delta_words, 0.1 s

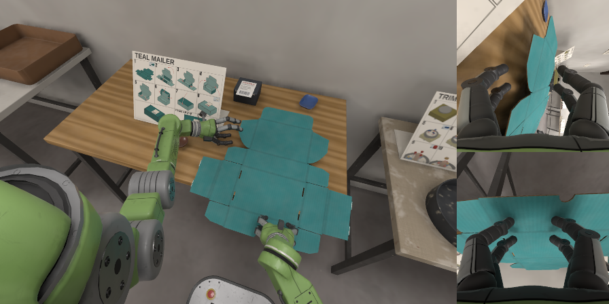R 159 732 231, 18 82 55, -95 0 32, 60, tips 18 -38 146, 18 38 146, -18 38 146, -18 -38 147. L 22 661 594, 91 36 22, 39 -92 -8, 80, tips 18 48 147, 18 -48 147, -18 -48 147, -18 47 147. Base. Camera 1518, 0 80 60, 100 0 0

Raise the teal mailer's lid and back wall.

R left 1 down 1 tipaway 0 open 1t500500500i500500500m500500500r500500500 L right 22 down 9 away 1 open 1t500500500i500500500m500500500r500500500 B500500500
